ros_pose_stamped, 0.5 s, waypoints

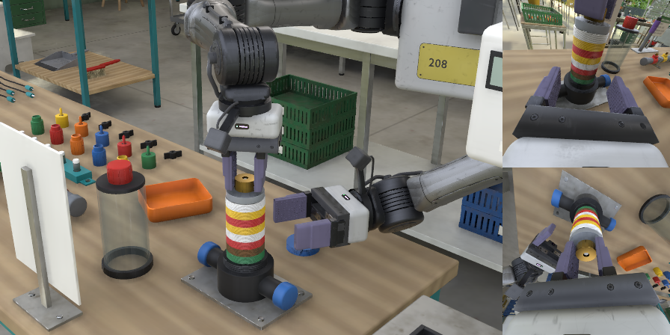R 638 -179 185, 0 0 -100, 36 -93 0, 29. L 582 -132 101, 75 -66 0, -66 -75 0, 74. Base. Camera 1366 242 582, -79 -45 -41, -49 87 0
right_pose: {position: {x: 0.6379, y: -0.1792, z: 0.1850}, orientation: {x: 0.983, y: 0.184, z: -0.001, w: 0.000}}
right_gripper: {position: 0.0289}
left_pose: {position: {x: 0.5822, y: -0.1324, z: 0.1005}, orientation: {x: 0.662, y: -0.252, z: 0.661, w: 0.249}}
left_gripper: {position: 0.0740}
base: {forward: 0.0000, left: 0.0000, turn_left: 0.000}

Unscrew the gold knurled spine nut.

right_pose: {position: {x: 0.6379, y: -0.1792, z: 0.1850}, orientation: {x: 0.986, y: 0.164, z: -0.001, w: 0.001}}
right_gripper: {position: 0.0439}
left_pose: {position: {x: 0.5822, y: -0.1324, z: 0.1006}, orientation: {x: 0.662, y: -0.252, z: 0.661, w: 0.249}}
base: {forward: 0.0000, left: 0.0001, turn_left: 0.000}
